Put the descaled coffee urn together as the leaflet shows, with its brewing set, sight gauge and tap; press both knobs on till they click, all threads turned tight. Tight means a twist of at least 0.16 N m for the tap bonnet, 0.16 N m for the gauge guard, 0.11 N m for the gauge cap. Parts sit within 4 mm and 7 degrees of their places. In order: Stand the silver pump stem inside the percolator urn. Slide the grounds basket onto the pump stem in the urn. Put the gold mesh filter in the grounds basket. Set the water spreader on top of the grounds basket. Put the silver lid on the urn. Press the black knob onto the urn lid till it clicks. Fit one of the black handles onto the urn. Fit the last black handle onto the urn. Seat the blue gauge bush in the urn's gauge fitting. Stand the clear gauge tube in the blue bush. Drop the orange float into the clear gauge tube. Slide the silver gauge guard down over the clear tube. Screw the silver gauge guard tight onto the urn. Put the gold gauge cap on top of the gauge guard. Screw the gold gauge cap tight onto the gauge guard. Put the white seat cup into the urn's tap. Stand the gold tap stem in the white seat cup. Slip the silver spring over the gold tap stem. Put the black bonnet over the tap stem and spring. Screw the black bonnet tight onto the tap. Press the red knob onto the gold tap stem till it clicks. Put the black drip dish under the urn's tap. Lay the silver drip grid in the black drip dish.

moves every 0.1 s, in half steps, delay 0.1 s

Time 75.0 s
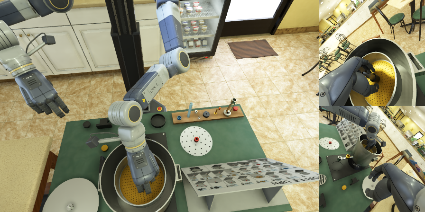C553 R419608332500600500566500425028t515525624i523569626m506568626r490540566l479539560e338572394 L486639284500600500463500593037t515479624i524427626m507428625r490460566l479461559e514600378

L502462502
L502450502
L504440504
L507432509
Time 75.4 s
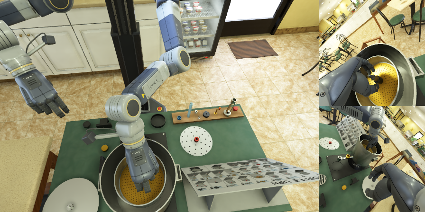C553 R419608332500600500566500425028t515525624i523569626m506568626r490540566l479539560e338572394 L486630284500600500463500593037t515479624i524427626m507428625r490460566l479461559e515597376

L513430513e515472488
L524438525
L536448536
L549462547
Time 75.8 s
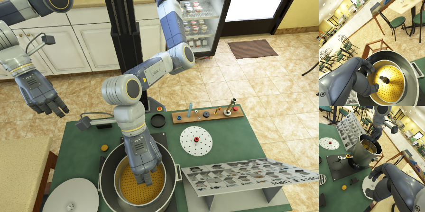C553 R419608332500600500566500425028t515525624i523569626m506568626r490540566l479539560e338572394 L488618287501600500463501593037t515479624i524427626m507428625r490460566l479461559e518594375

L558474556
L567488567
L575504574
L576518576
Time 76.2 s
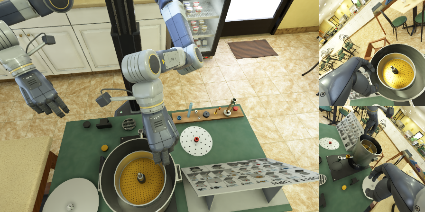C553 R419608332500600500566500425028t515525624i523569626m506568626r490540566l479539560e338572394 L502612301500600499463501593037t515479624i524427626m507428625r490460566l479461559e531603384

L574530576
L571542572e539552570
L567552567e530552578
L564562563e515554582
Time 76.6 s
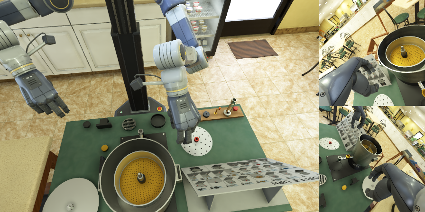C553 R419608332500600500566500425028t515525624i523569626m506568626r490540566l479539560e338572394 L518619317500600499463501593037t515479624i524427626m507427625r490460566l479461559e540615400

L560570559502498500500e501554587
L556576556e489552589
L552578556
R500500502 L551580554
